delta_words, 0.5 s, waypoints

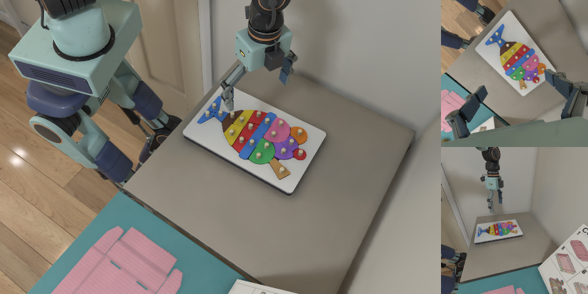R 83 665 547, 0 100 0, 87 -1 50, 138. Base. Camera 1634, 0 86 52, 100 0 0

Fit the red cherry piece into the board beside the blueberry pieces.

done
